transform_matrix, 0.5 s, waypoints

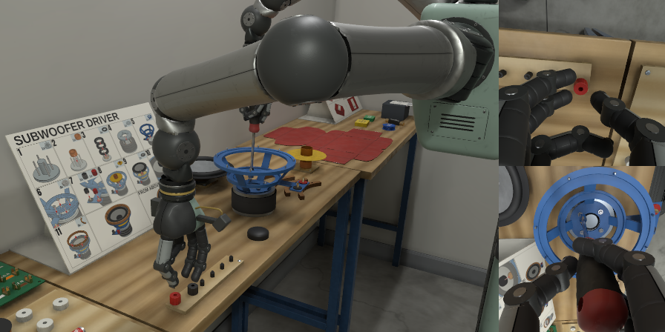R 551 -22 1103, -4 10 -99, -100 -4 3, 24, tips 0 -12 146, 23 1 143, 0 30 151, -23 3 140. L 431 465 922, -1 0 -100, 1 100 0, 18, tips 0 18 145, 23 -15 147, 0 -17 146, -23 20 108. Base. Camera -15 1076 1380, 43 -84 -32, -88 -47 3
right matrix: 0.040 -0.999 -0.036 0.551 -0.994 -0.043 0.102 -0.022 -0.103 0.032 -0.994 1.103; gripper: 0.024; thumb: 0.000 -0.012 0.146; index: 0.023 0.001 0.143; middle: 0.000 0.030 0.151; ring: -0.023 0.003 0.140
left matrix: -1.000 0.012 -0.013 0.431 0.012 1.000 0.004 0.465 0.013 0.004 -1.000 0.922; gripper: 0.018; thumb: 0.000 0.018 0.145; index: 0.023 -0.015 0.147; middle: 0.000 -0.017 0.146; ring: -0.023 0.020 0.108
base: 0.000 0.000 0.000

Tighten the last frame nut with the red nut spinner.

right matrix: 0.903 -0.418 -0.100 0.551 -0.418 -0.908 0.019 -0.018 -0.099 0.025 -0.995 1.104; gripper: 0.009; thumb: 0.000 -0.008 0.144; index: 0.023 0.000 0.143; middle: 0.000 0.025 0.150; ring: -0.023 0.001 0.139
left index: 0.023 -0.014 0.147; middle: 0.000 -0.018 0.146
